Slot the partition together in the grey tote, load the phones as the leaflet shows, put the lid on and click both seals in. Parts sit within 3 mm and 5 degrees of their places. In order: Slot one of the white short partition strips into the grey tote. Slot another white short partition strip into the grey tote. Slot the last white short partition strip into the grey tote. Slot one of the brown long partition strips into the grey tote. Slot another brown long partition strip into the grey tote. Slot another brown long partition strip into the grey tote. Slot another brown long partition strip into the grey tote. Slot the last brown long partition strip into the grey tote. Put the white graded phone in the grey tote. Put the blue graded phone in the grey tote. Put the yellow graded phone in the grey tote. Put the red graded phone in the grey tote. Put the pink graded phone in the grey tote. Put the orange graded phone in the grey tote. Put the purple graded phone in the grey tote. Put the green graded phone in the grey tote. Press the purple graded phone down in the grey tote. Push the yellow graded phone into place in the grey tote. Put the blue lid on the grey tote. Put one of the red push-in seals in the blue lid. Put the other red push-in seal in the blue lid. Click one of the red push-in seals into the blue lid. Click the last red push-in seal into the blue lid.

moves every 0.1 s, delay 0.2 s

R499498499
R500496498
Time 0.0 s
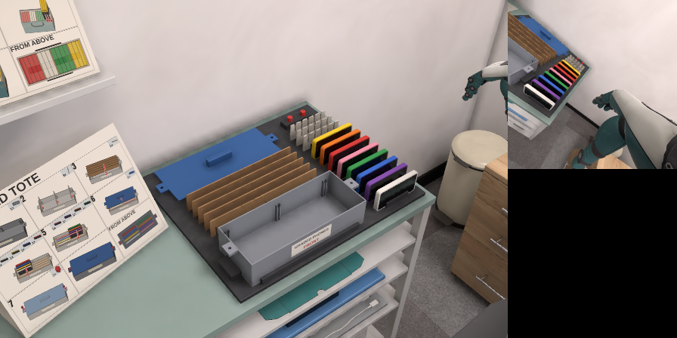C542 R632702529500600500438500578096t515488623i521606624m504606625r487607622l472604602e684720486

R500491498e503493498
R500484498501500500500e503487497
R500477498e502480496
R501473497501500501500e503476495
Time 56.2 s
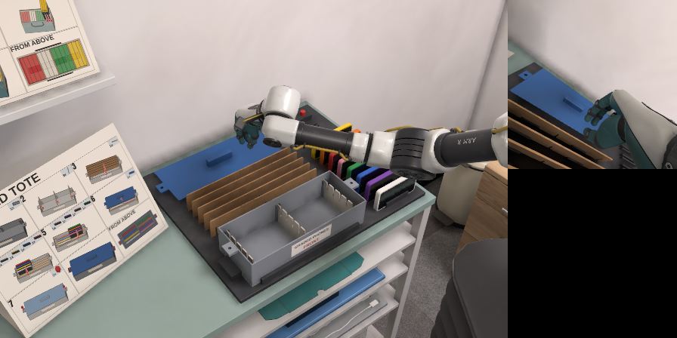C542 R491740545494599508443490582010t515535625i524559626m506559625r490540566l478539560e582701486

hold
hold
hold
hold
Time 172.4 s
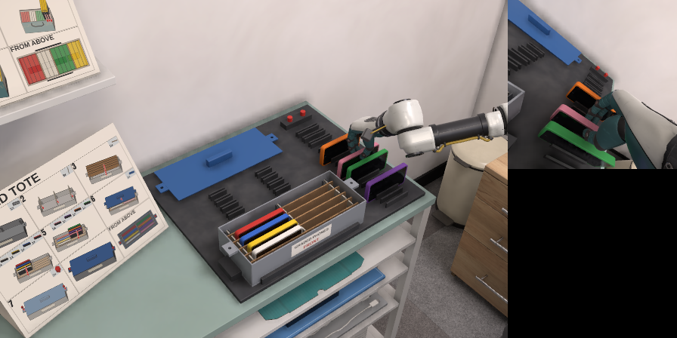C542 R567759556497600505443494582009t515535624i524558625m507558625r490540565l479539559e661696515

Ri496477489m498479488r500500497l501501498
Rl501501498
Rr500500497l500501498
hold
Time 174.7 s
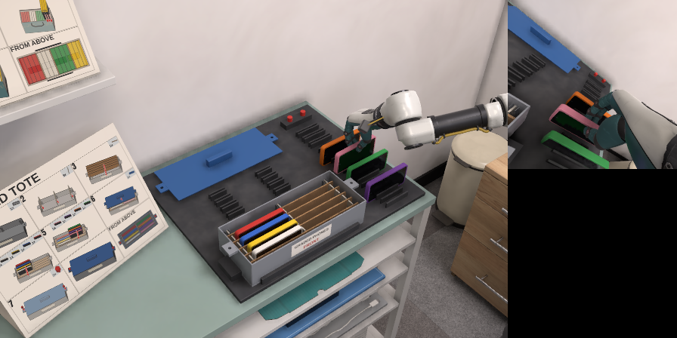C542 R562750553496600506443493582007t516537623i525558625m507558625r490541558l480538554e659692518

R473470475
R477478465
R481486454
R485493446
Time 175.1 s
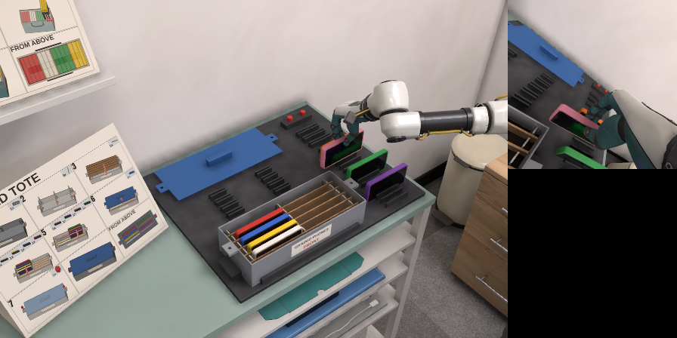C542 R552739545497600505443494582007t516537623i525557625m507558625r490541558l480538554e649698512

R487496443
R489498443
R488498442
R488498443
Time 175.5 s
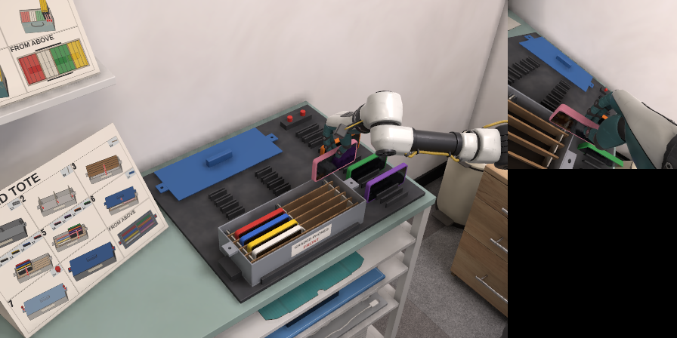C542 R545735524496600506443493582007t516537623i525557625m507558625r490541558l480538554e638713492

R489499446
R492505459
R496509475
R499508490
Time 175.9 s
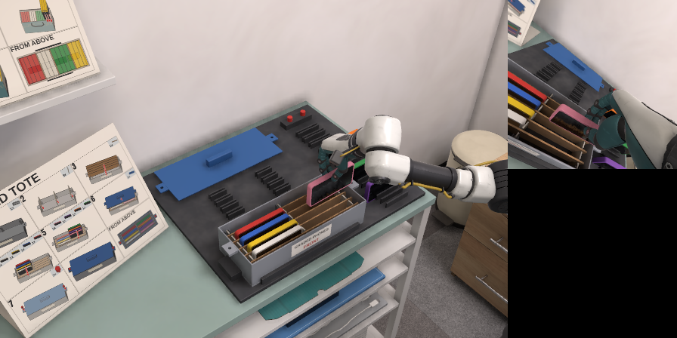C542 R541735505497600506443493582007t516537623i525557625m507558625r490541558l480538554e631719476

R501503496
R501499499
hold
hold
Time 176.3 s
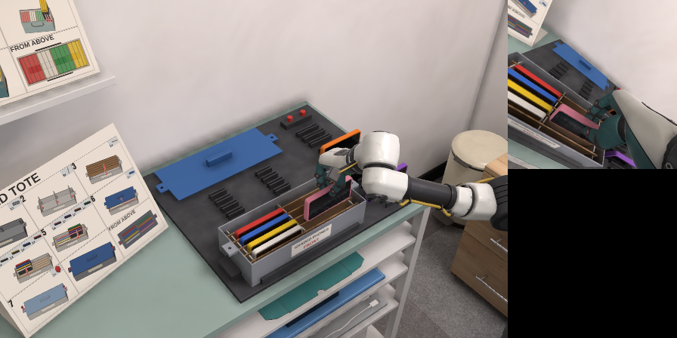C542 R539739498497600506443493582007t516537623i525557625m507558625r490541558l480538554e630721468

R502500498501501501500
R503504498501502501500
R503513499501502501500
R501519499
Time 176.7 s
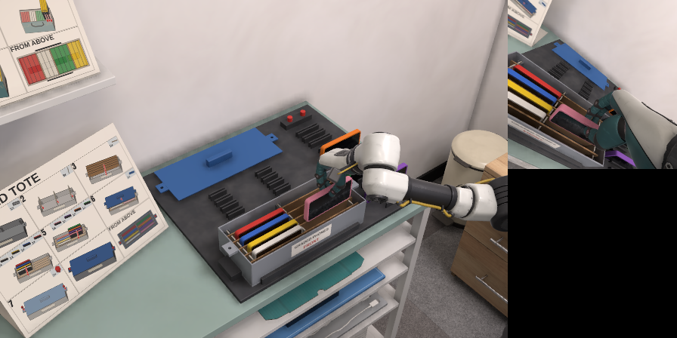C542 R540739498496600506443493582007t516537623i525557625m507558625r490541558l480538554e630721468

R501524499
R501524499
R502522499
R501519499
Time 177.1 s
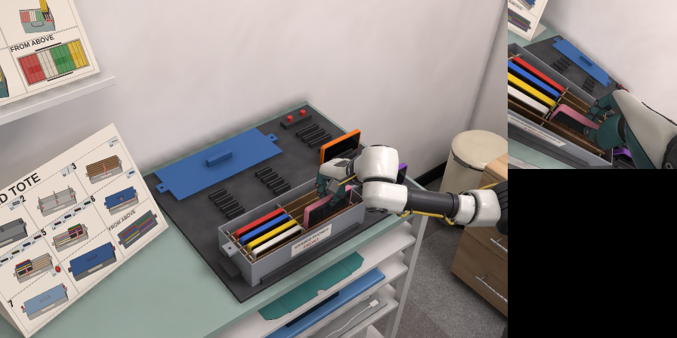C542 R540747498496600507445492583007t516537623i525557625m507558625r490541558l480538554e633722467

R501515499
R501511499
R501506499
hold
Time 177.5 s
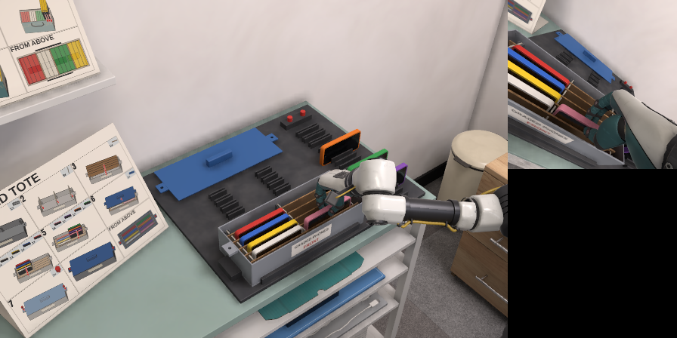C542 R540755498496600507445492583007t516537623i525557625m507558625r490541558l480538554e635723465

hold
hold
Rt504531485i496483493m498484492l500499500
Rt501511496i499494498m499494498l499500500
Rt500499500i500501500m500501500l500501500
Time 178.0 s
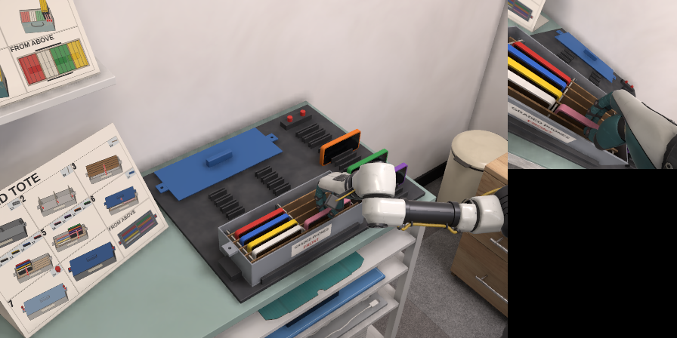C542 R540757498496600507445492583007t516537623i525557625m507558625r490541558l480538554e635724465

Rt500497500i500503500m499503500l501500500
Rt500497500i500505500m500504500l501500500
hold
Rt500498500
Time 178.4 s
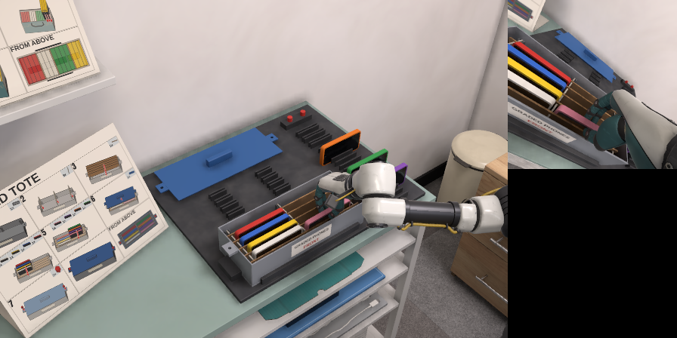C542 R540757498496600507445492583011t516534624i525559625m508560625r490541558l479539554e635724465

Rt500498500
Rt500497500
R501499499
Rm500499499
Rt500496500
R501497499
R501485501
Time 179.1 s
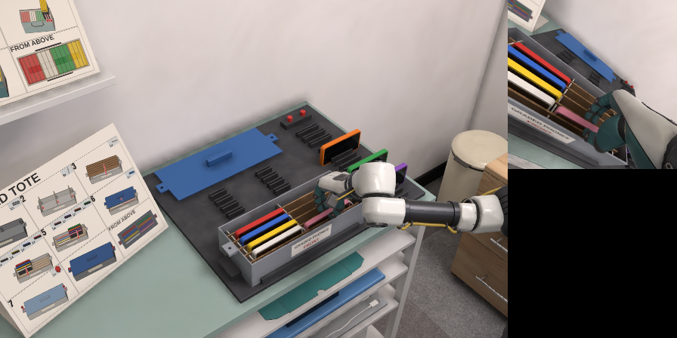C542 R540756498496600507445492583015t516533623i525563625m508562625r490541558l479538554e635724465

R502473506
R504471524i499500500r500500502l500500501
R507479542t500501501m499501501l500500502
R509489557i499500500r500501504l500501504
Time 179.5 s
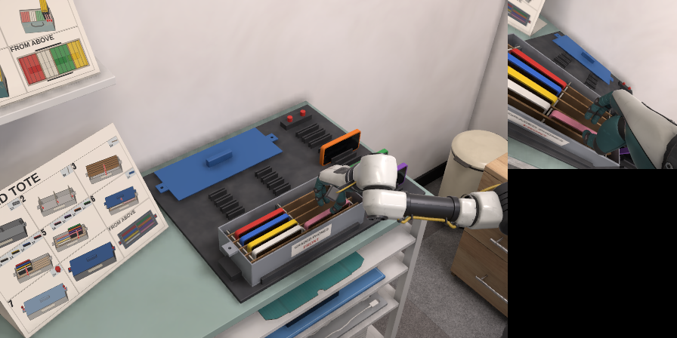C542 R540751500495600507445492583018t516529623i525563625m508562625r490541558l479538554e635723467

R510495561500499500500r500500504
R510498562t499501501l500501503
R510498561500499500500r500500502l500500502
R509498561r500500502
